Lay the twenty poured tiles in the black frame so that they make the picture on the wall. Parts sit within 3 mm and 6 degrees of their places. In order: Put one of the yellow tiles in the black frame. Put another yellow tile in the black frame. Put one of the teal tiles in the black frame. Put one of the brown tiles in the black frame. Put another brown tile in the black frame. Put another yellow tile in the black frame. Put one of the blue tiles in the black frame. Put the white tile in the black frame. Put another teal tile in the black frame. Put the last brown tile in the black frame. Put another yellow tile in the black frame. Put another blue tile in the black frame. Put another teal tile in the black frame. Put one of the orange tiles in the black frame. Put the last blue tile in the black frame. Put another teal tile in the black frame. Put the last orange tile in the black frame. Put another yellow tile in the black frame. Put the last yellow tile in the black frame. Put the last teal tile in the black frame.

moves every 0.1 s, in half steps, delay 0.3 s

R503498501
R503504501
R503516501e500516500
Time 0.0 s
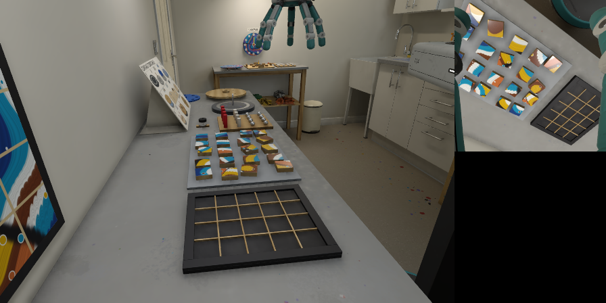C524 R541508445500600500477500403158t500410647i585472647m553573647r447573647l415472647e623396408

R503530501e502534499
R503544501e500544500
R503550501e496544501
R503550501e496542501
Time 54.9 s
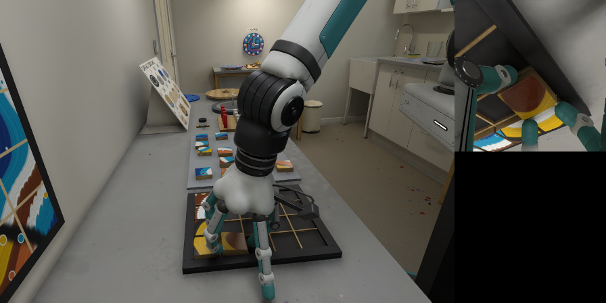C524 R499582342478597505403479488055t500465647i606465635m521529646r479529647l391464633e578449372

R502480506l497499497
R506464515502496499500i506498494
R512464551503484497500i504499496
R519474591504472494500i503499497
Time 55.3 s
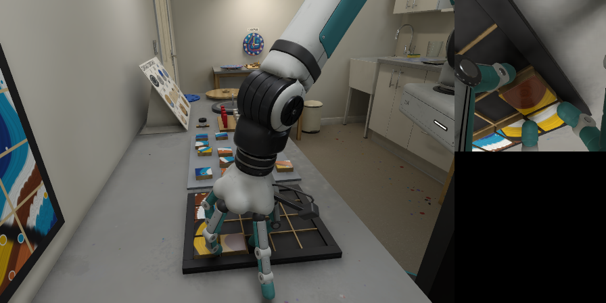C524 R499580342478597505403479488056t500464647i609465633m521529646r479529647l389464631e579448372

R523482618506464493500i502499498l499500499
R524486626508460493500
R526490630508458493500i504499496
R526492630506456493500
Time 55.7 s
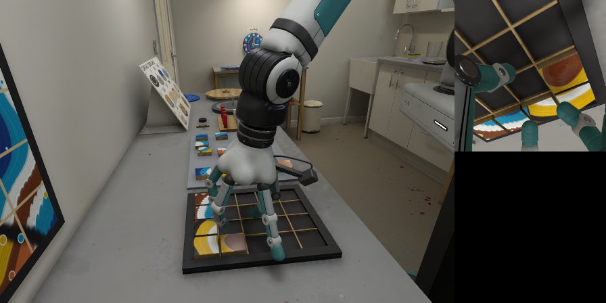C524 R503575362481598504407483467056t500464647i609464633m521529646r479529647l388464630e583441382

R526492630506456493500
R526492630507458491500i503499498
R527494631507458491500
R524494630506458493500i503499497
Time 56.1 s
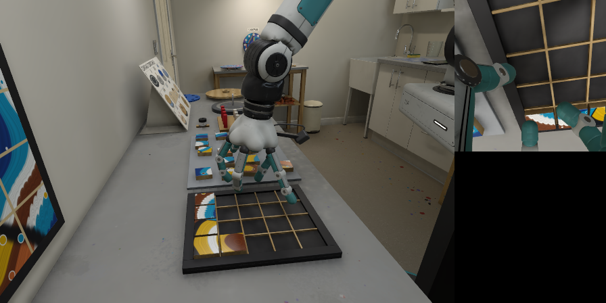C524 R508574386484599503419489442056t500464647i610465632m521529646r479529647l387464629e586436394

R526496630504458494500
R526496630504456494500
R525496632504456494500
R524496630503456492500
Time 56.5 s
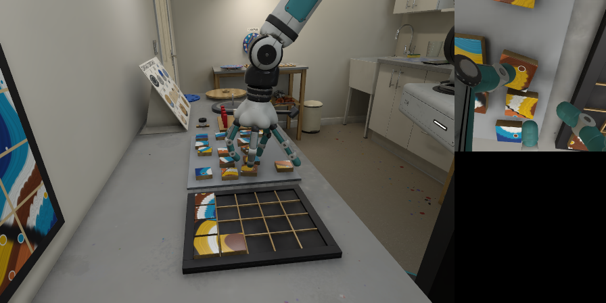C524 R513573413489599502440495420056t500464647i612464630m521529646r479529647l387464629e588435406

R524498630503456492500
R526500630504458494500
R527500631502458495500
R526500630502458495500
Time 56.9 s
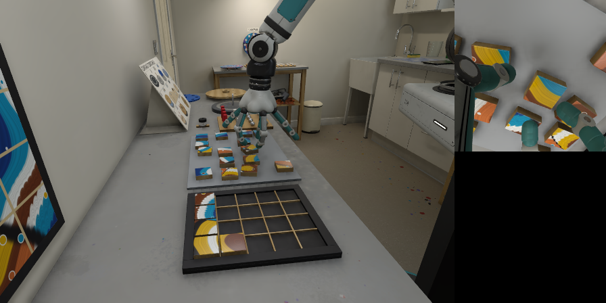C524 R519573445494600500473499404056t500464647i613464629m521529646r479529647l387464629e589436418

R523504622502458495500
R521506612502462495500
R518512588500470496500
R513518559501480497500
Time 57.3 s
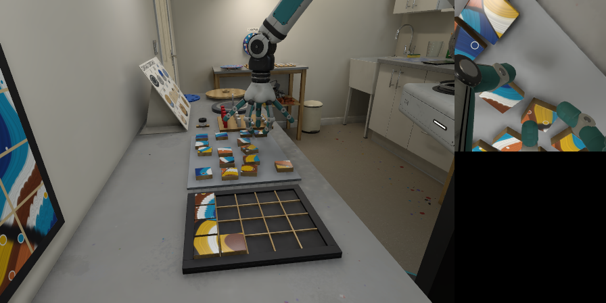C524 R524573468497600500499500400056t500464647i613464629m521529646r479529647l387464629e589440431

R507520529501490497500
R503516507
R502508499
hold
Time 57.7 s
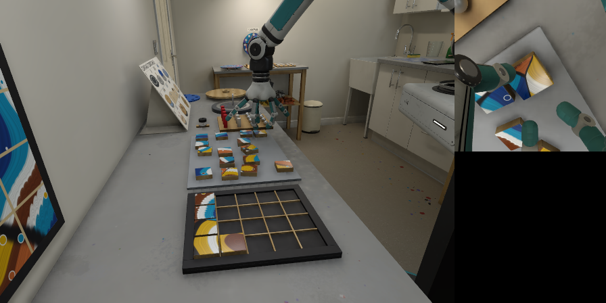C524 R526577482501600499516499401056t500464647i613464629m521529646r479529647l387464629e587445438

hold
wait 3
R499498498
hold
hold
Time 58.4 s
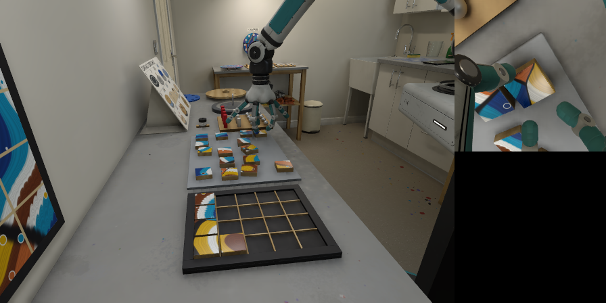C524 R526578482500600500515500401056t500464647i613464629m521529646r479529647l387464629e586445439

hold
R504508499501504502500
R504518499501508502500
R504524499
R502522499500504500500
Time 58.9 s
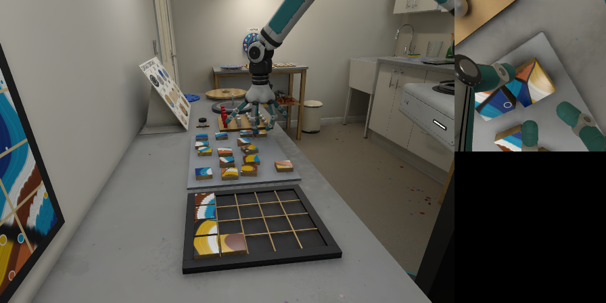C524 R526579482500600500514500401056t500464647i613464629m521529646r479529647l387464629e586446439

R502514499
R502508499
hold
hold
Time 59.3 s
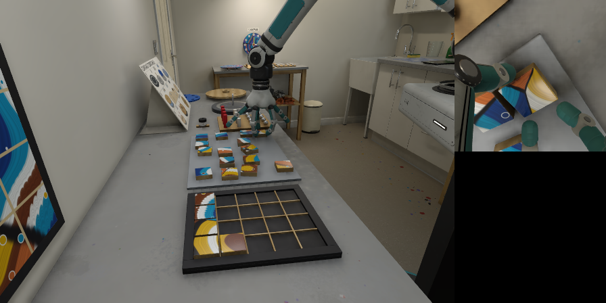C524 R526583482500600500511500401056t500464647i613464629m521529646r479529647l387464629e584448440

R503498501
hold
hold
hold
Rt500504500m498497500r503497500
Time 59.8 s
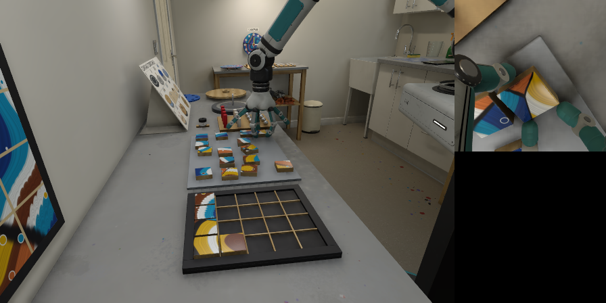C524 R526584482500600500511500401056t500464647i613464629m521529646r479529647l387464629e584448440

Rt500506500m497496500r503496500
Rt500506500r503496500
Rt500506500m497496500r503496500
Rt500502499m500499500r501499499
Rt500503498i497501502m499498499r502498499l503501502
R502490499i496501504r501498499l504501504
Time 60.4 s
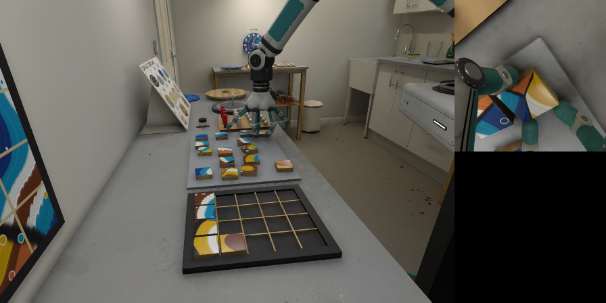C524 R526584482500600500511500401048t500469648i613464629m519526647r481526647l387464629e584448440

R501470497i495501504l504501504
R496462474498508501500i496501504l504501503
R488470432499524503500i497501502l502501502
R480484396498536505500i498501502
